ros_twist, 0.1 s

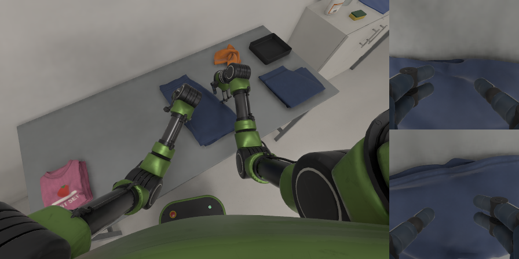R 629 -239 122, 1 0 -100, -89 -45 0, 45, tips 0 -32 146, 12 30 147, -12 30 147. L 555 -37 121, 0 0 -100, 93 38 0, 46, tips 0 32 146, 12 -31 147, -12 -31 147. Base. Camera 95 -14 883, 43 -8 -90, -18 -98 0

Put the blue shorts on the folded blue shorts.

right_twist: {linear: {x: 0.010, y: 0.001, z: -0.015}, angular: {x: 0.00, y: 0.00, z: 0.00}}
right_gripper: {position: 0.045}
right_thumb: {thumb_x: 0.000, thumb_y: 0.000, thumb_z: 0.000}
right_index: {index_x: 0.000, index_y: 0.000, index_z: 0.000}
right_middle: {middle_x: 0.000, middle_y: 0.000, middle_z: 0.000}
left_twist: {linear: {x: 0.014, y: -0.005, z: -0.013}, angular: {x: 0.00, y: 0.00, z: 0.00}}
left_gripper: {position: 0.047}
left_thumb: {thumb_x: 0.000, thumb_y: 0.000, thumb_z: 0.000}
left_index: {index_x: 0.000, index_y: 0.000, index_z: 0.000}
left_middle: {middle_x: 0.000, middle_y: 0.000, middle_z: 0.000}
cmd_vel: {linear: {x: 0.000, y: 0.000}, angular: {z: 0.00}}
